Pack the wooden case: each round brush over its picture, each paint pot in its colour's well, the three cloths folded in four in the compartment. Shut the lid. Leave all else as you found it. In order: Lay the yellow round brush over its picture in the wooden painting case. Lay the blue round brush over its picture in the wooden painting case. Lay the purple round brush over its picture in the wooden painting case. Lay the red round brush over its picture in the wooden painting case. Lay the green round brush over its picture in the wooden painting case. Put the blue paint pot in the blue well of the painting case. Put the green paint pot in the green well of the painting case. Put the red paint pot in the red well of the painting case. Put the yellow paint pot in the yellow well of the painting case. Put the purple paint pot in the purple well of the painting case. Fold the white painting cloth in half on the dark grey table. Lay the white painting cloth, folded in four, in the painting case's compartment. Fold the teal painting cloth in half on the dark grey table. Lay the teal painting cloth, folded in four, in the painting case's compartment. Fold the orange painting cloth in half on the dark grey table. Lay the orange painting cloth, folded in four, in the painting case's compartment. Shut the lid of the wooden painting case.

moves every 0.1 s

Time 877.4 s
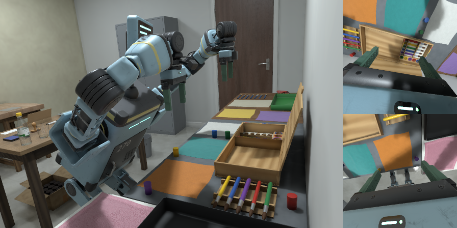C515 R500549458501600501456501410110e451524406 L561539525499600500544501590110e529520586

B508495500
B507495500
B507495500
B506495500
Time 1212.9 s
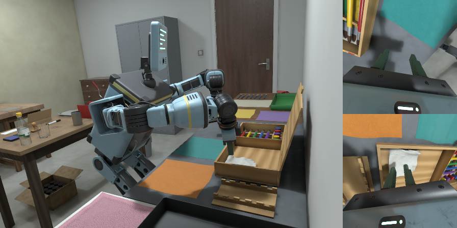C515 R550603471514594531515467593022e465557453 L557601577500600500403500524056e558549654

R490496513490486500500 L492507493500502500500
R490494516491486499500 L492506493
R487497521492485500500 L492506493500501500500
R484499525493485501500 L492507493
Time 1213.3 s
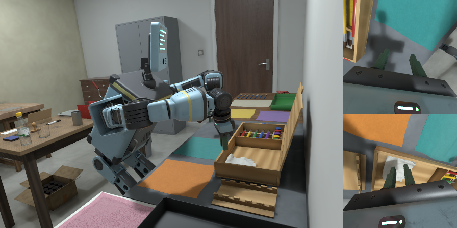C515 R545602480508598518490483598022e465553453 L552604574500600500404500527056e558550651

R482501529493485501500 L493507493500501501500
R482502531493485501500 L493507493
R481502532494485501500 L493507493
R481502531494485502500 L494508494
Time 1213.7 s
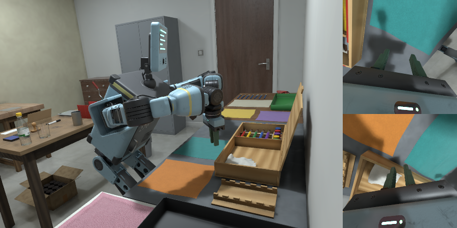C515 R537602493503600509469492595022e465551454 L549607571500600500404500527056e559551648

R482503529493485502500 L494508494
R483505528494485501500 L494508494
R481507526496485501500 L494509494
R480510525497486501500 L494509494
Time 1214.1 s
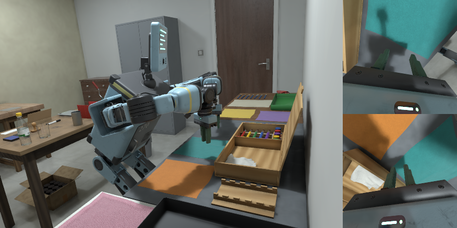C515 R529605506500600501448499585022e469549457 L547611568500600500404499527056e560552645

R479514525499487500500e504500503 L494508494
R478517524500487500500 L494508494
R479517521500488500500 L494508494
R482516517501489500500 L495507495
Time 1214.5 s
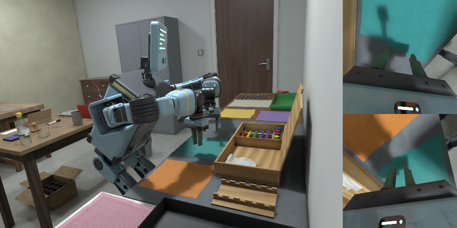C515 R520612516500600500433500574022e470551458 L544614566499600500404499527056e560553642

R488512512501492500500 L497504496
R492507507500495501500 L498503497
R496503504
hold
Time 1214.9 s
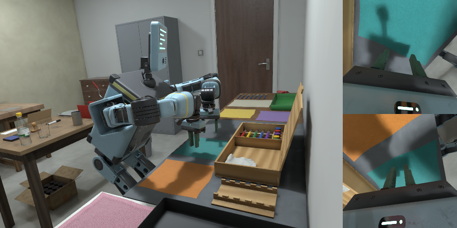C515 R518615519500600500428500569022e471552458 L543616565499600500404499527056e561554640

hold
hold
R500503500500500500534 L500502500
R500505500 L499505500
R500508500 L499508500
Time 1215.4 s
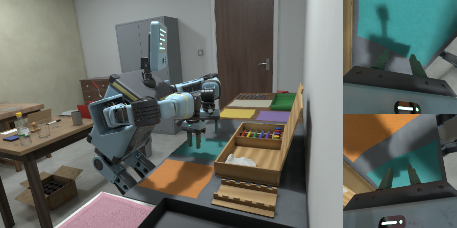C515 R518616519500600500428500569045e471553458 L543617565500600500404499527056e561555640

R500510499500500499500 L498510499500500499500
R499511499 L498511499
R499511500 L498511499
R499511500 L499511500
